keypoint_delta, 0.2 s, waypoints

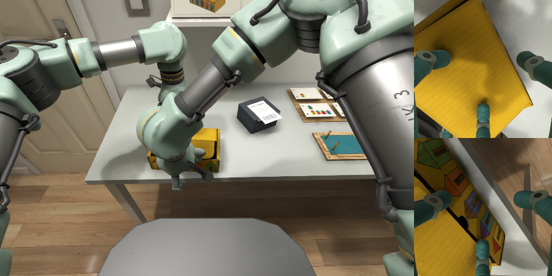R -73 458 310, 0 94 33, -90 15 -42, 77, tips 0 -47 146, 40 23 146, -40 23 147. L -87 409 443, 0 100 -3, 6 3 100, 84, tips 0 50 147, 43 -24 147, -43 -25 147. Base. Head 0 47. Camera 531, 0 73 68, 100 0 0

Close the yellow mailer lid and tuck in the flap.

R496486505510497503501503499t500495499i500500500m496498500 L501500506499502503497499489t500500500i498490501m497494502 B500500500 E500500
